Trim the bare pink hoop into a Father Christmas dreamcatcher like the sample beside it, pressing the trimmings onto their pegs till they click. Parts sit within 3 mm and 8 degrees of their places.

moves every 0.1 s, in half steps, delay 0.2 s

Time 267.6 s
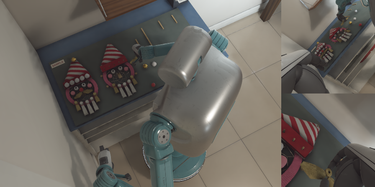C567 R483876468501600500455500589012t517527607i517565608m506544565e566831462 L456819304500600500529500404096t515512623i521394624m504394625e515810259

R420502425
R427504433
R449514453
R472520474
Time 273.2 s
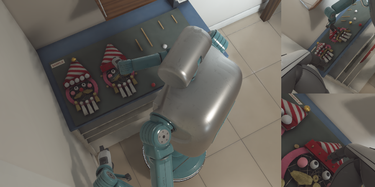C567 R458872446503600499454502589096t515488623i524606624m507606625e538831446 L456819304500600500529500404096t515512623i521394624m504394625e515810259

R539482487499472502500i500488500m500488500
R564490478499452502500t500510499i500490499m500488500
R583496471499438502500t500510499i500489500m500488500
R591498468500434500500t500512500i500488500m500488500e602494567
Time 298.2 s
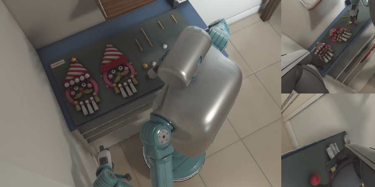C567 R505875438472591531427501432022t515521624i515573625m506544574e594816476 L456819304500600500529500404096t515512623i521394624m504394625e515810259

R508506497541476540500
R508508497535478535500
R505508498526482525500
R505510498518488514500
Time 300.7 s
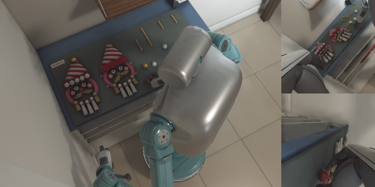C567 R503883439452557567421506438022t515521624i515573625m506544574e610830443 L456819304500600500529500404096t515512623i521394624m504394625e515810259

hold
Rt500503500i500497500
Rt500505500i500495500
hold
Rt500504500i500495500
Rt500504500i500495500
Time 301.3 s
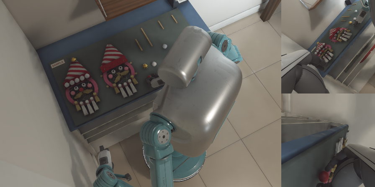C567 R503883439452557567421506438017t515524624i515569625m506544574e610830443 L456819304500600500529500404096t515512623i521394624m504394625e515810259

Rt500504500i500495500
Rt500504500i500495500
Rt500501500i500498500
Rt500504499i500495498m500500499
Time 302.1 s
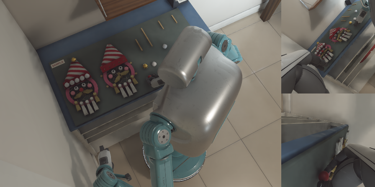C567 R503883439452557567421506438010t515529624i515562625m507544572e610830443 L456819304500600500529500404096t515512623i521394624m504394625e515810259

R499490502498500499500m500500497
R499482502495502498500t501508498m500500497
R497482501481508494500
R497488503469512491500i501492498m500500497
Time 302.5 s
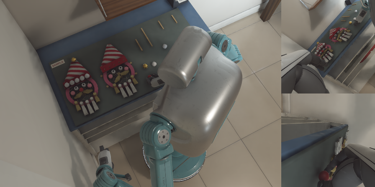C567 R503882439452558566421506438009t515529624i515563625m507544569e610829444 L456819304500600500529500404096t515512623i521394624m504394625e515810259

R496492505461514489500
R498492505458516490500m500500497
R498492505458516490500
R497494507455518489500
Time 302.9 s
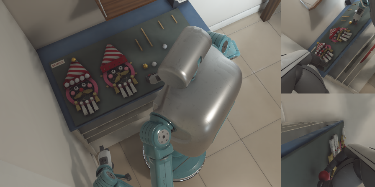C567 R503880440462575555416498445009t515529624i515563625m507544565e607828450 L456819304500600500529500404096t515512623i521394624m504394625e515810259

R497496507449520486500m500501499
R496496509446520485500
R496498509444520484500
R496502509443522486500
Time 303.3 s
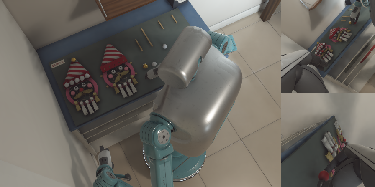C567 R503879440476592530409489459009t515529624i515563625m507545563e604826458 L456819304500600500529500404096t515512623i521394624m504394625e515810259

R496506509445522486500
R497506507447520485500
R498506505457516488500
R499506506468512493500
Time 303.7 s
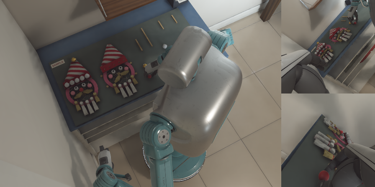C567 R503880441488599494403487479010t515529624i515563625m507545563e601822466 L456819304500600500529500404096t515512623i521394624m504394625e515810259

R501510503482508496500
R502514501
R500512500498500499500
hold
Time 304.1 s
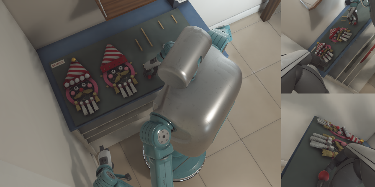C567 R503882441492597476401489489010t515529624i515563625m507545563e599820470 L456819304500600500529500404096t515512623i521394624m504394625e515810259

hold
hold
Rt500504499i500496499
Rt499500500i500499500
Rt500499500i500501500
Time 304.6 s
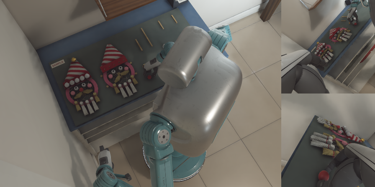C567 R503883441492597475401489489010t515529624i515563625m507545563e598820470 L456819304500600500529500404096t515512623i521394624m504394625e515810259

Rt500498500i500501500
Rt500497500i500502500
Rt500496500i500502500
Rt500491500i500508500m500498503
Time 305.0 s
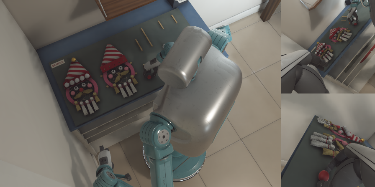C567 R503883441492597475401489489012t515528624i515565625m507545563e598820470 L456819304500600500529500404096t515512623i521394624m504394625e515810259

Rt500490500i500507500m500500506
Rt500490500m500500506
Rt500492501m499500506
R501492498m499499505
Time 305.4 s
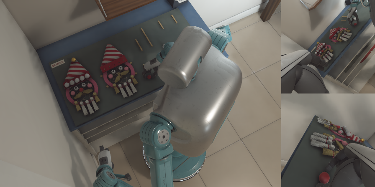C567 R503883441492597475401489489021t515522624i515572625m507544567e598820470 L456819304500600500529500404096t515512623i521394624m504394625e515810259

R501474498t499495501m500499504
R499462497505500498500t499500500m500500502
R500464496515500496500t500504500m500500501
R499468493523500493500
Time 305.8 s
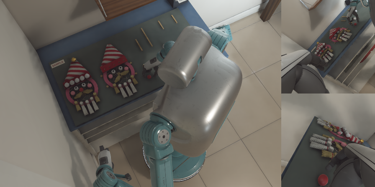C567 R503880441492597475401489489028t515516625i515573625m506543573e599820470 L456819304500600500529500404096t515512623i521394624m504394625e515810259

R499470493528502491500
R497474497527502492500t500502500
R497480497520502494500
R499488497512500497500
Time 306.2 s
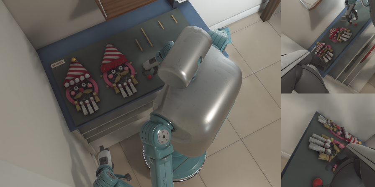C567 R503873440497600492401497488024t515519625i515573625m506543574e598822469 L456819304500600500529500404096t515512623i521394624m504394625e515810259

R501496498505500498500
hold
hold
hold
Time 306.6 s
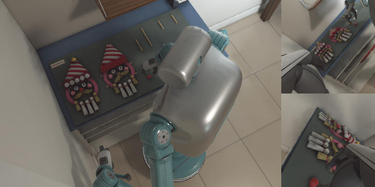C567 R503871440500600500401500489023t515520625i515573625m506543574e595824467 L456819304500600500529500404096t515512623i521394624m504394625e515810259

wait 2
Rt500497501i501505501m500500505
Rt500487502i501516502m499504522
Rt500476500i503522501m498527543
Rt500473498i506524498m498552544
Rt500480497i507517497m501552526
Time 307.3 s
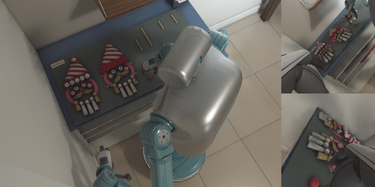C567 R503871440500600500401500489038t515512626i516585627m506544589e595824467 L456819304500600500529500404096t515512623i521394624m504394625e515810259

Rm502538507
Rm502518500
hold
Rt500504501i501497500m500497499
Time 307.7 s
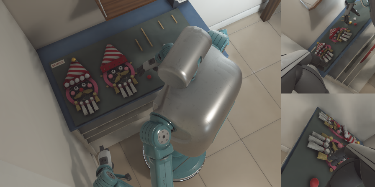C567 R503871440500600500401500489096t515488623i523604625m506602626e595824467 L456819304500600500529500404096t515512623i521394624m504394625e515810259

R499502502500496500500t500509502i501492501m500489500
R498502504500492500500t500514501i500489500m500488500
R498506504500488500500t500513500m500488500
R498510504500486500500t500510500m500488500
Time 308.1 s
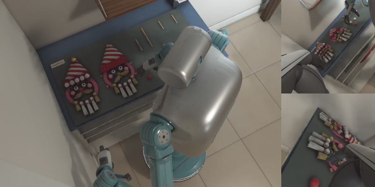C567 R503871440500600500401500487088t515494624i524596627m506598625e595824467 L456819304500600500529500404096t515512623i521394624m504394625e515810259

R501516503t500510500i500495499m500488500
R502520501t500513500i500489500m500488500
R501514498t500511500i500488500m500490500
Rt500508500i500489500m500495500
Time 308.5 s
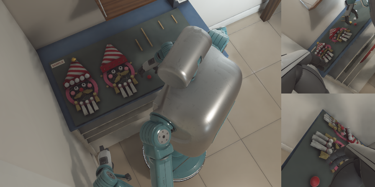C567 R502873441500600500402500480066t515507625i523590625m506585625e594822469 L456819304500600500529500404096t515512623i521394624m504394625e515810259

Rt500502500i500495500m500497500
Rt500502500i500496500
Rt500502500m500497500
R499504502t500500499i500499500m500499500
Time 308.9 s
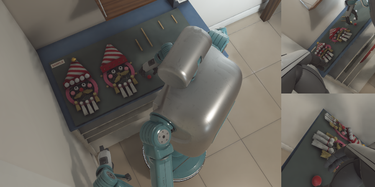C567 R503875441500600500402500480043t515518625i523577626m506576625e595823469 L456819304500600500529500404096t515512623i521394624m504394625e515810259

R499512502t500501500i500499500
R499520502
R500526500
R500526500
R500524500
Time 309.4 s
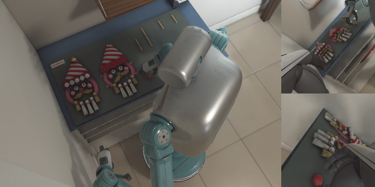C567 R502877441500600500402500480040t515519624i523574626m506574625e595823468 L456819304500600500529500404096t515512623i521394624m504394625e515810259

R500518500
hold
hold
hold
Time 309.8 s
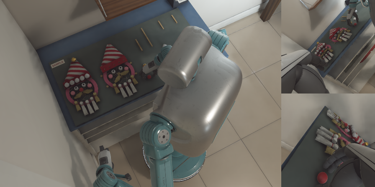C567 R502882441500600500402500480040t515520625i523574626m506574625e595824467 L456819304500600500529500404096t515512623i521394624m504394625e515810259

Rt500505500i500495500m500495500
hold
Rt500505500i500494500m500495500
Rt500505500i500494500m500495500
Rt500505500i500494500m500495500
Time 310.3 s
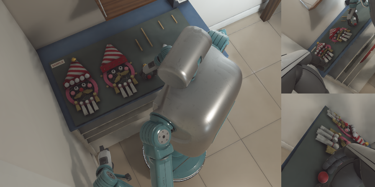C567 R503882441500600500402500480033t516523625i523571626m506570625e595824467 L456819304500600500529500404096t515512623i521394624m504394625e515810259

Rt500505500i500494500m500495500
Rt499505500i500494500m500495500
Rt499505500i500494500m500495500
Rt500500499i500499500m500495500
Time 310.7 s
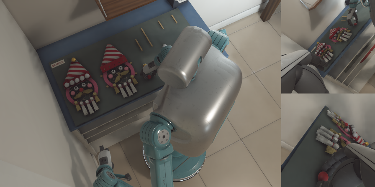C567 R502882441500600500402500480020t516529625i523564626m506564625e595824467 L456819304500600500529500404096t515512623i521394624m504394625e515810259

Rt501504499i500497499m500499499
Rt501509497i499496498m500498498
Rt501509498m500499499
R497490501
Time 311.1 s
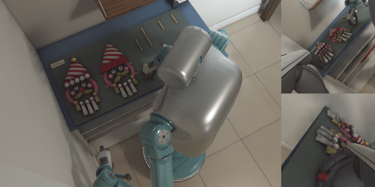C567 R502882441500600500402500480017t515528625i524561626m506561626e595824467 L456819304500600500529500404096t515512623i521394624m504394625e515810259

R493474501
R477462503500496500500i500495499
R454462506500490500500
R424468508500484500500m500497499
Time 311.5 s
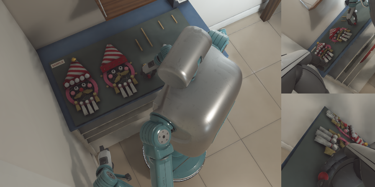C567 R502879441500600500402500480016t515530624i524561626m506562625e594824467 L456819304500600500529500404096t515512623i521394624m504394625e515810259

R403478512500482500500t500504499
R391486513500480500500t500503499i499498499m500498499
R388490511500480500500t499499502i500497501m500497501
R390494512500480500500t499499502
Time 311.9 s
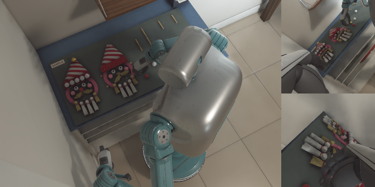C567 R488873443500600500404500470006t516537623i524557625m506559625e579825470 L456819304500600500529500404096t515512623i521394624m504394625e515810259

R394496512499480502500t499500502i501497501m500497501
R416504511499484502500t500504500i500496500m500495500
R452512505t500506500m500495500
R484510502502498501500t500503499m500499499
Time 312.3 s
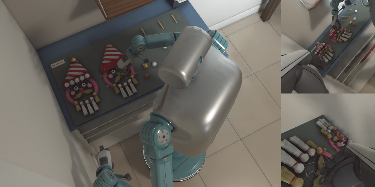C567 R467872445501600500409501458004t515537624i524554626m506557626e556824470 L456819304500600500529500404096t515512623i521394624m504394625e515810259

Rt500507498i499496498m500497498
R500500500500500500500t501508497i499495498m500496498
R500500500
R500496500t500503499i500498499m500499500
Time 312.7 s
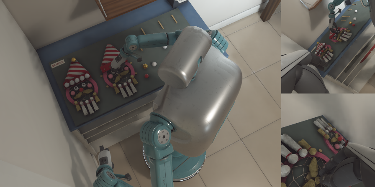C567 R458873446500600500412500453000t515542624i524551626m506552625e549823468 L456819304500600500529500404096t515512623i521394624m504394625e515810259

R500494500
hold
hold
hold
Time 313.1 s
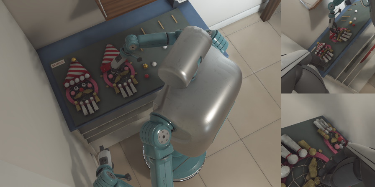C567 R458873446500600500412500453000t515542624i524550625m506551625e549823468 L456819304500600500529500404096t515512623i521394624m504394625e515810259

Rt500501500i500502501m500499499
Rt500488503i502514504m499492491
Rt500474504i498535504m498487473
Rt498459501i494542500m499491460
Rt501464498i492534496m501501463
Rt501472496i495520496
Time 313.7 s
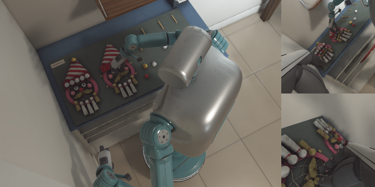C567 R458872446500600500412500453009t515531627i526567629m505542613e549823468 L456819304500600500529500404096t515512623i521394624m504394625e515810259

Rt501483496i495513496
Rm500501497
hold
Rm500500499
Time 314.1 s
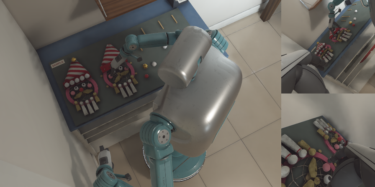C567 R458873446500600500412500453065t515492624i518601626m506543576e549823468 L456819304500600500529500404096t515512623i521394624m504394625e515810259

Rt500502501i500499500
R509494500500502500500t500511502i500494502
R525484498500504500500t500516501i500489501
R553484495500510500500t500512501i500485501
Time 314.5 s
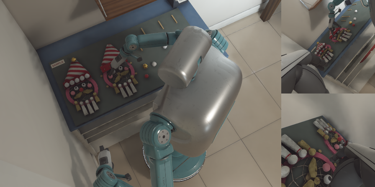C567 R458872446500600500412500453070t515489623i515604624m506543574e549823468 L456819304500600500529500404096t515512623i521394624m504394625e515810259

R582492493500516500500t500507500i500489500
R604500492500522500500i500490500
R613504491500524500500t500501498i500489500
R612508489500522500500t500507499i500489500
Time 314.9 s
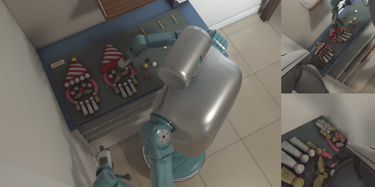C567 R471870445500600500408500461047t515504626i515589626m506543574e560824471 L456819304500600500529500404096t515512623i521394624m504394625e515810259

R605512490500520500500t500510500i500489500
R582518493500516500500t500511500i500495500
R550526496501510498500t500510500i500496500
R523522497t500499500i500497500
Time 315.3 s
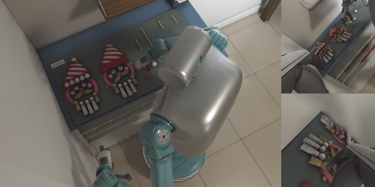C567 R494872443499600500403499476033t515511625i515575626m506543574e584824471 L456819304500600500529500404096t515512623i521394624m504394625e515810259

R507512499t500502500i500492499m500500498
Ri500499500m501500500
Rt500505500m500500501
Rt500502500i500501500m500500501
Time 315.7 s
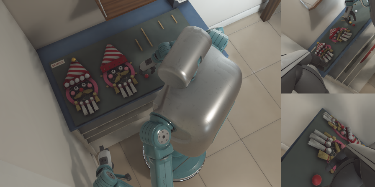C567 R499875442500600501402500479025t515516625i516569625m506543573e591823470 L456819304500600500529500404096t515512623i521394624m504394625e515810259

R498504499t500503500i500501500
R496516498497502501500
R496530498
R498536499
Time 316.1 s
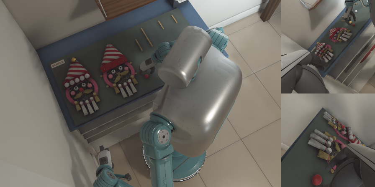C567 R498876442500600500402500479023t515520625i516571625m506543574e591823470 L456819304500600500529500404096t515512623i521394624m504394625e515810259

R500532500
R500518500
hold
hold
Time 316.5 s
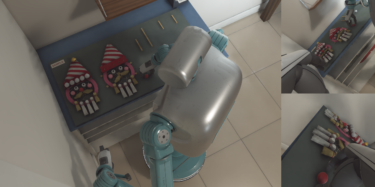C567 R498883442500600499402500480022t515521625i516572626m506543574e590825468 L456819304500600500529500404096t515512623i521394624m504394625e515810259

hold
Rt500501500i500499500
Rt500506500i500495500
hold
Rt500506500i500495500
Rt500505500i500495500
Rt500505500i500495500
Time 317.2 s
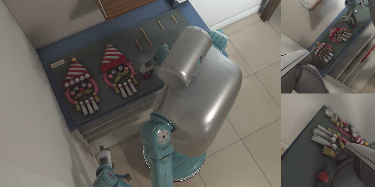C567 R498883442500600499402500480015t515526625i516568626m506543574e590825468 L456819304500600500529500404096t515512623i521394624m504394625e515810259

Rt500505500i500494500
Rt500503499i500497499
Rt500506498i501493498m500500498
Rt500508497i501492497m500500497
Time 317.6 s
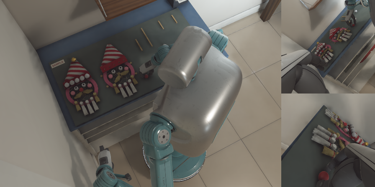C567 R498883442500600499402500480010t516529625i515564626m506543574e590825468 L456819304500600500529500404096t515512623i521394624m504394625e515810259

Rt500510498i501491498m500500497
R498490499m500500497
R494474499m500500497
R479462502m500500497
R459462504
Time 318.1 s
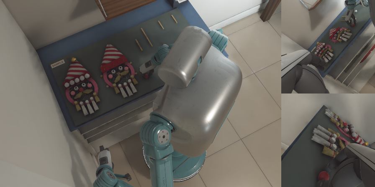C567 R498882442500600499402500480009t515530625i515563626m506543571e590825468 L456819304500600500529500404096t515512623i521394624m504394625e515810259

R431470507500498500500i501491497m500500497
R410480510
R398486512501498498500m500500497
R394490512502496501500
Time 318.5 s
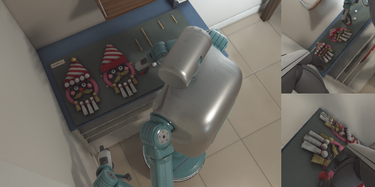C567 R490875443500600500402500480009t515530625i515563626m506544567e582826469 L456819304500600500529500404096t515512623i521394624m504394625e515810259

R397492509m500501498
R404496510500498500500
R427506507
R456518505
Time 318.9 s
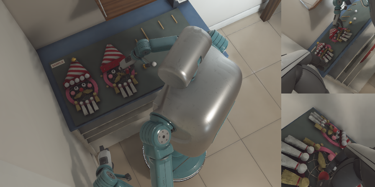C567 R471873445500600500403500478009t515530625i515563625m507544565e561828467 L456819304500600500529500404096t515512623i521394624m504394625e515810259

R483518503
R496508500
R500502500
hold
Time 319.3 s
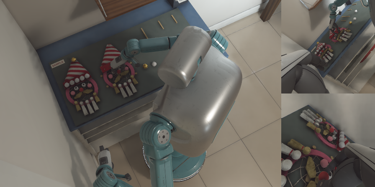C567 R457875446501600500403501477009t515530625i515563625m507545564e551827464 L456819304500600500529500404096t515512623i521394624m504394625e515810259

hold
R499504502
R499506502501500503500
R500510500
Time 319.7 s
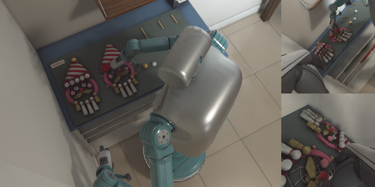C567 R457875446500600500403500477009t515530625i515563625m507545564e551827464 L456819304500600500529500404096t515512623i521394624m504394625e515810259

R502512501500500500500
R502512501
R500510500
hold
